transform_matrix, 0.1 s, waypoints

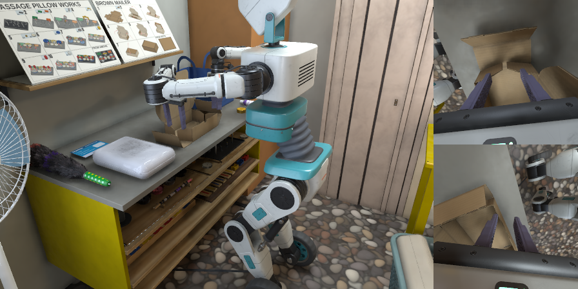R 406 -105 119, -6 18 -98, -90 43 13, 39. L 489 111 77, 2 -15 -99, 100 6 1, 70. Base. Camera -456 1198 624, 50 -76 -42, -84 -55 -2
right matrix: -0.441 -0.896 -0.061 0.406 -0.888 0.425 0.176 -0.105 -0.132 0.131 -0.983 0.119; gripper: 0.039
left matrix: -0.058 0.998 0.016 0.489 0.987 0.060 -0.146 0.111 -0.147 0.007 -0.989 0.077; gripper: 0.070
base: 0.000 0.000 0.000

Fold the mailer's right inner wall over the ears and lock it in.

right matrix: -0.560 -0.824 -0.081 0.401 -0.811 0.526 0.258 -0.144 -0.170 0.210 -0.963 0.120; gripper: 0.043
left matrix: -0.058 0.998 0.007 0.486 0.988 0.058 -0.140 0.112 -0.140 -0.001 -0.990 0.067
